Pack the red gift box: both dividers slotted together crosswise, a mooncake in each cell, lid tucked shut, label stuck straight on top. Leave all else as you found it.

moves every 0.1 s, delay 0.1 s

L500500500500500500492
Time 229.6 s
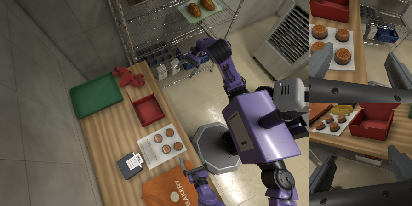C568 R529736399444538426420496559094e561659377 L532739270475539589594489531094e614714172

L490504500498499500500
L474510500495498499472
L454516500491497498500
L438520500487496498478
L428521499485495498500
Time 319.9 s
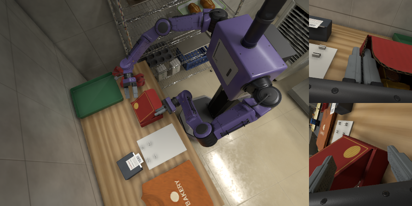C568 R441750360513547412430567526093e497677439 L481745331412509452452496588007e545694289

R498510482500499501500
R501513475
R503515472
R503515472
R504514474
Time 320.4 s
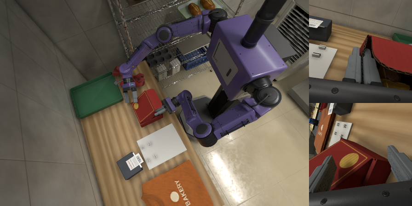C568 R442756351513547413430567525093e498684431 L481745331412509453452496588007e545694289

R502510480
R502506488500500500491
R502503495
R503502499
hold
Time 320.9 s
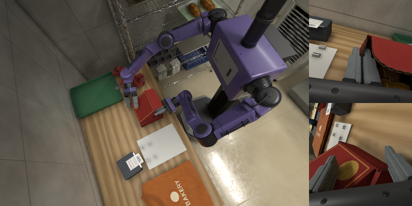C568 R443758347513547413430567525084e500688427 L481745331412509453452496588007e545694289

hold
hold
R500500500500500500494
hold
hold
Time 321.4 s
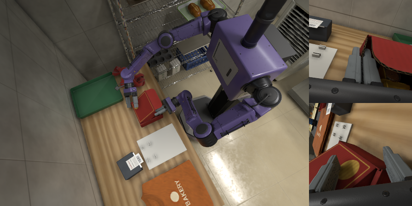C568 R443758347513547412430567525078e500688427 L481745331412509453452496588007e545694289

hold
L499500500500500500521
hold
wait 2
L509499505
L525497512
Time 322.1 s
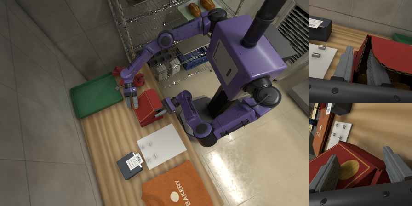C568 R443758347513547412430567525078e500688427 L481745331412509452452496588028e545694289

L540496521e490493515
L550495526501501498500e487491522
L548492533504502493491e495502512
L534484541509505483500e505510496
L514474548513508474491
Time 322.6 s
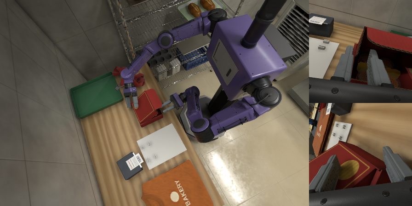C568 R443758347513546412430567525078e500688427 L498742343412517455454495589019e543693294

L491464552515508471500
L472459552514507471491
L458460548512504471500
L453468540510501472500
L455483527507499475500
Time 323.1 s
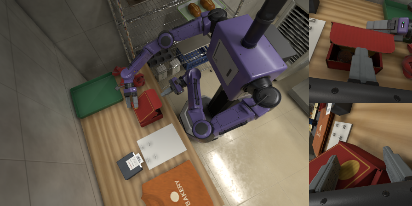C568 R443758347513547412430567525078e500688427 L490729360422554467458496591000e543696297

L464495515504498480500
L478501506502498488500
hold
hold
hold
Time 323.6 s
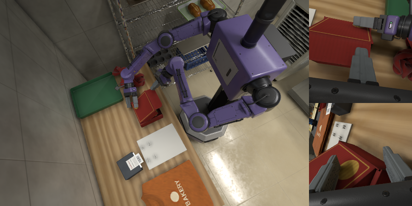C568 R443758347513547412430567525078e500688427 L478727365437571468455500590000e540696304

hold
L502511501
L504521502e506516502
L504527502
L502525501
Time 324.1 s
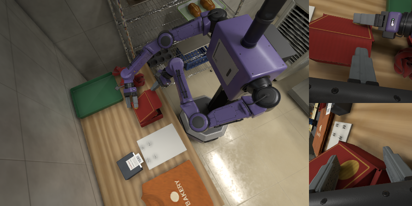C568 R443758347513547412430567525078e500688427 L479732366437571468455500589000e541700304

L500522500
R500501500500500501500 L498521499
R501501500500499503500 L497525498
R501501501500498504500 L496530498
R502502501500497505500 L497531498
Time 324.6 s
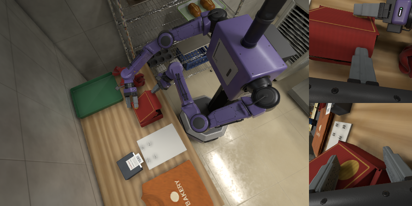C568 R443758347513547413428565524078e500688427 L478743366437571468455500589000e544706305

R502502501500496506500 L498530499
R502502501499496507500 L499527499
R502502502499496508500 L499527499
R502503502499496508500 L499525498
R503504503499495509500 L499524499
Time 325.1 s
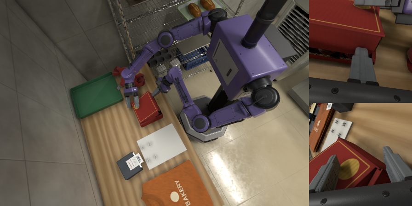C568 R444758347512546412420557519079e499687428 L478753366437571468455500590000e547711306

R503505503499495509500 L500521500
R504505503500495509500 L501518501e508511503
R504505504500495508500 L500512501
R503505504500495507500
R503506503500495506500
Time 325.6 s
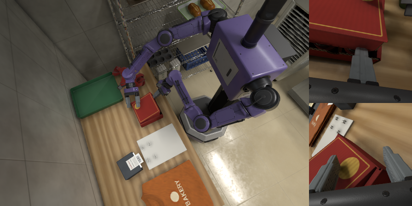C568 R445759348512546412414550514078e499686430 L479759366437571468455500589000e550715308

R502506503501496506500
R502505502
R502505502501498503500
hold
hold
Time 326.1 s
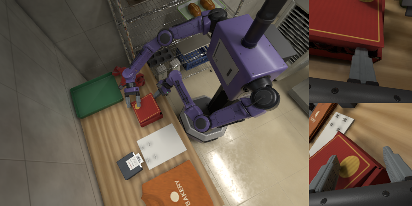C568 R445759348512546412412546512078e499687430 L479759366437571468455500589000e550715308

hold
L506490502499500502500
L513481503498500505500
R502505502501498502500 L512470497496500510500
R501504502501497504500 L504465488494500514500
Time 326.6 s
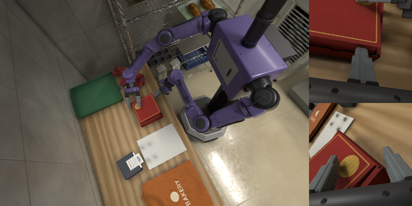C568 R445759348512546412412545511078e499687430 L482755366434567467456500590000e549713306

L490473478494500512500
L478488473496500508500
L477506477
L483519486
L493527494e509515503
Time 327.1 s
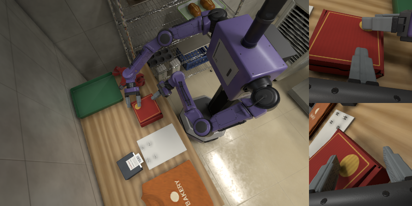C568 R445760348513546412410543509079e499687430 L476751358427558464455500590000e549710301

L498528498
L500522500
L500514500
hold
hold
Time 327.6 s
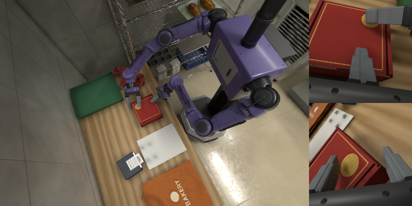C568 R446760349513547413410542509078e499687430 L476758357427558464456500590000e551715302

R500500500
hold
hold
R497492515500500500504 L506487502
R494484529500500500508 L512473502498501499510
R492478539 L514464492491506497508
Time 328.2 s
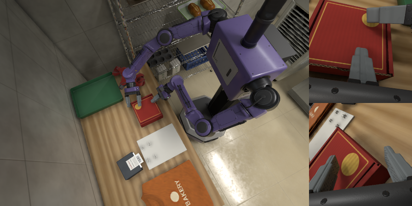C568 R445759352513547413410542510086e498684433 L477755358427558464456500590006e550713301

R494478539 L514467476483511494507
R496484528 L510479452476515491500e504473455
L504490433474517489512e516476445
L499499421473517488500e525479442
L496503417474516488506e531478443
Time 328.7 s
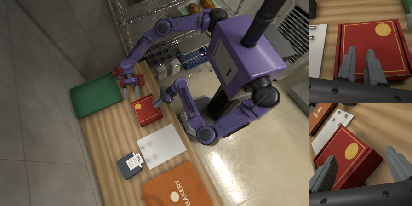C568 R443753362513547413410542509086e497678441 L481747340426556462476531592020e553703284

L495504417474515488500e533478448
L494504418474515488506e535478453
L492504418474515487500e534477459
L490502418473515487503e533477465
L488502418471516486500e530478471
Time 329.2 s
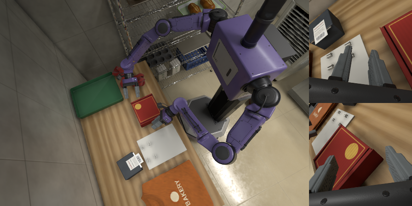C568 R443753362513547413410542509086e497678441 L478749303428554457506567574035e567694266

L485501420470517485500e526480477
L482501425469518485500
L480502434469517485500
L480503449473515487500
L483504465479512490500
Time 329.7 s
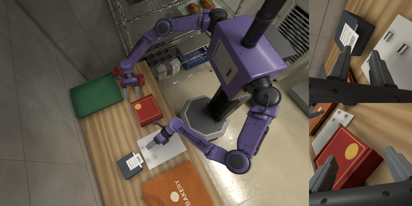C568 R443753362513547413410542509086e497678441 L472750275428551452536586537035e574687259

L489504480487507494500
L494501491
hold
hold
hold
L493504495
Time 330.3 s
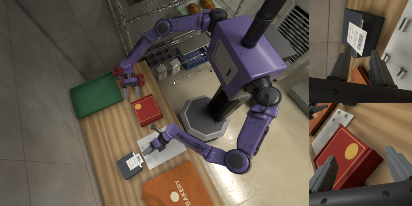C568 R443753362513547413410542509086e497678441 L470751272428550451541587528035e573686260

L486508491
L479512487
L477513485
L477513485
L480511487
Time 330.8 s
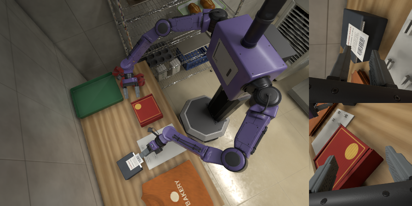C568 R443753362513547413410542509086e497678441 L463754268428550451541587528035e569688262

L486508490
L491505494
hold
hold
hold
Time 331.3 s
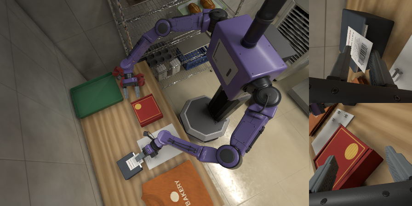C568 R443753362513547413410542509086e497678441 L458757264428550451541587528035e567690264

L500499500500500500465
hold
hold
hold
L501502501
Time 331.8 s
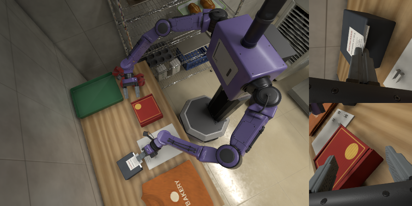C568 R443753362513547413410542509086e497678441 L458757264428549451541587528000e567690264

hold
hold
R504491496501493505481 L502495501
R509481491503486510460 L503487502e505496495
R516470485505476518460 L505478504
